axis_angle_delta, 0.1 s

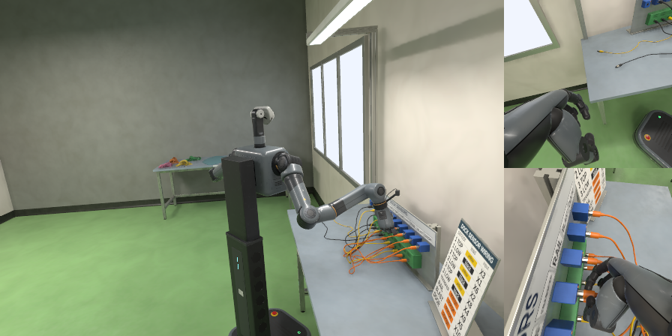R 361 -609 170, 66 5 -75, -64 -47 -60, 0, tips 14 37 106, 25 59 110, 6 45 64, -14 43 56. L 378 412 196, -38 -16 -91, -89 35 31, 13, tips 18 -26 108, 26 -67 108, 6 -44 75, -13 -41 67. Base. Camera -990 -1385 849, 56 80 -22, 80 -59 -9

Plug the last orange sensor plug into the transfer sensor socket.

right position: 0.7 0.1 0.6; rotation: -0.61 -0.75 0.26 1.7; thumb: 0.7 1.9 -1.2; index: -0.2 -2.3 -1.6; middle: 0.0 0.0 0.0; ring: 0.0 0.0 0.0
left position: 0.2 0.0 -0.1; rotation: -0.52 0.85 0.03 0.1; gripper: 1.3; thumb: 0.0 0.0 0.0; index: 0.0 0.0 0.0; middle: 0.0 0.1 -0.1; ring: 0.0 0.1 -0.1
